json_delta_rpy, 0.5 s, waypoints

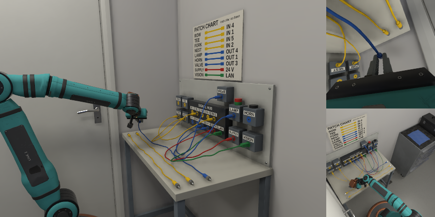R 526 155 109, 45 68 -57, -83 56 1, 12. Camera 63 -1054 406, 45 88 -18, 89 -46 -3

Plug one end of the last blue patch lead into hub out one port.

{"arm": {"position": {"x": -16.5, "y": -65.1, "z": 38.8}, "rotation": {"roll": -0.4, "pitch": -0.3, "yaw": -26.2}, "grip": 0.00}}
